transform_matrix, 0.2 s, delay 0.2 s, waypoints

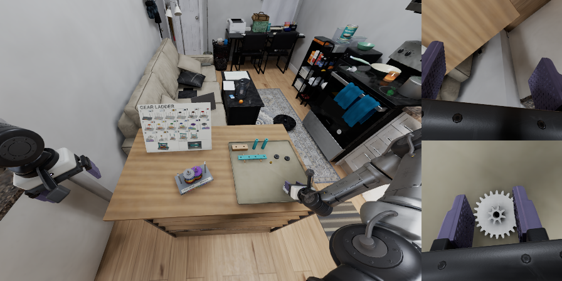R 170 -555 51, 52 -47 -71, -67 -74 0, 45. L 585 137 376, 0 0 -100, 0 100 0, 94. Base. Head -40 50. Camera 219 -49 751, 49 -41 -77, -64 -77 0
right matrix: 0.525 -0.672 0.522 0.170 -0.478 -0.740 -0.473 -0.555 0.704 -0.002 -0.710 0.051; gripper: 0.045
left matrix: -1.000 -0.001 0.000 0.585 -0.001 1.000 0.000 0.137 0.000 0.000 -1.000 0.376; gripper: 0.094
base: 0.000 0.000 0.000
head: -0.697 0.872

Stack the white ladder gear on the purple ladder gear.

right matrix: 0.525 -0.673 0.521 0.171 -0.478 -0.740 -0.473 -0.555 0.704 0.000 -0.710 0.038; gripper: 0.031
left matrix: -1.000 -0.001 0.000 0.585 -0.001 1.000 0.000 0.137 0.000 0.000 -1.000 0.375
head: -0.696 0.872
